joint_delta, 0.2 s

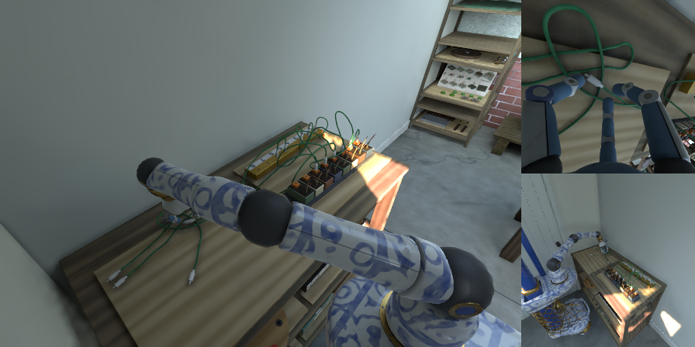R joints -38 68 -47 49 22 68 117, 697 136 903, 19 -34 -92, -30 -91 28, 36, tips 0 -46 147, 14 8 147, -13 7 147. Torso joints 521. Base. Camera 106 406 1537, 55 -55 -63, -72 -69 -3

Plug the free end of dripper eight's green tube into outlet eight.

R489514495508490481503499t500500500i500500500m500501500 B500500500
